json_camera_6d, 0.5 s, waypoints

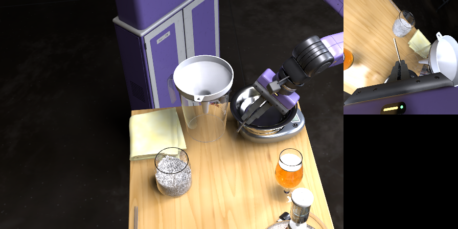R 208 8 1423, -49 56 67, -73 -68 4, 5. Camera 1217, -8 -68 -73
{"arm": {"position": [0.208, 0.008, 1.423], "rotation": [-0.479, 0.474, -0.739, -0.730, -0.682, 0.037], "gripper": 0.005}}

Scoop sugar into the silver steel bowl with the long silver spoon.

{"arm": {"position": [0.215, -0.012, 1.419], "rotation": [-0.485, 0.243, -0.840, -0.485, -0.874, 0.027], "gripper": 0.000}}
